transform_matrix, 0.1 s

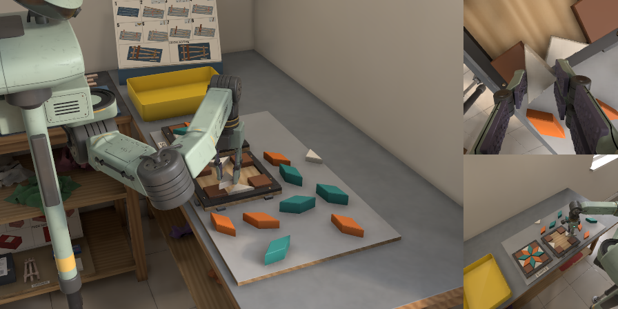R 555 -72 95, 0 -1 -100, 84 -54 1, 32. Base. Camera 108 -1287 886, 31 81 -49, 93 -36 -1
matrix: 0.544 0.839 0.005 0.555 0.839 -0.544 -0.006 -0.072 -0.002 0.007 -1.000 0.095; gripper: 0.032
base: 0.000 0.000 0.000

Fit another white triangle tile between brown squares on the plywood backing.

matrix: 0.400 0.917 0.001 0.543 0.917 -0.400 0.003 -0.048 0.003 0.000 -1.000 0.096; gripper: 0.023
